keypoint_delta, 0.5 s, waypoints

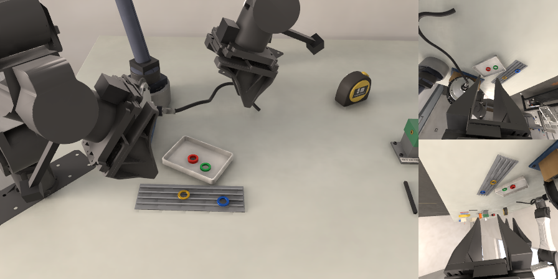R -87 364 376, 69 63 36, -48 2 88, 36. L 65 364 547, -37 93 -7, 25 3 -97, 32. Camera 491, 0 65 76, 100 0 0

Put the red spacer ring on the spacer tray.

done
